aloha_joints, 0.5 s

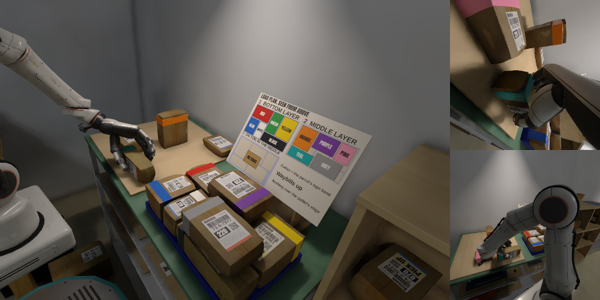R joints -33 7 133 -88 66 58, 488 37 56, -9 -64 -76, 99 -13 -1, 73, tips 21 19 177, 30 113 178, 6 114 178, -18 114 173, -39 117 155. Torso joints 476. Base. Camera 67 -735 625, 68 53 -51, 65 -76 8
[-0.569, 0.127, 2.325, -1.528, 1.158, 1.010, 0.53, 0.021, 0.019, 0.177, 0.030, 0.113, 0.178, 0.006, 0.114, 0.178, -0.018, 0.114, 0.173, -0.039, 0.117, 0.155, 0.476, 0.000, 0.000, 0.000]

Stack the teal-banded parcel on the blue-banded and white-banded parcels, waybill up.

[-0.567, 0.124, 2.328, -1.529, 1.153, 1.013, 0.38, 0.021, 0.032, 0.177, 0.030, 0.101, 0.178, 0.006, 0.101, 0.178, -0.018, 0.101, 0.173, -0.039, 0.105, 0.155, 0.476, 0.000, 0.000, 0.000]
